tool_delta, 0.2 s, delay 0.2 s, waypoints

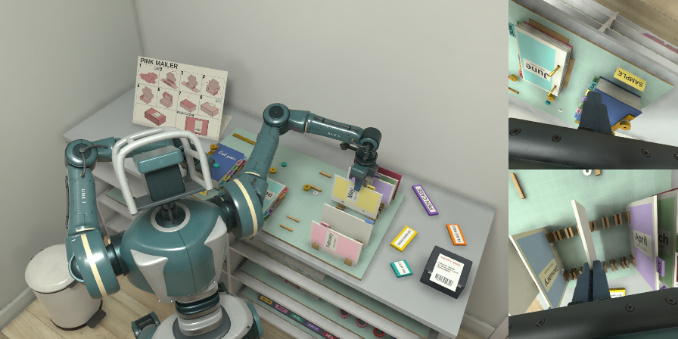R 362 1069 1038, -1 100 1, 56 0 83, 3. L -159 1087 1109, 32 91 27, -90 20 38, 0. Base. Camera 1233, 0 69 72, 100 -1 0

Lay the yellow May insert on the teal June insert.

R510501406500501499497 L501501499 B500500500
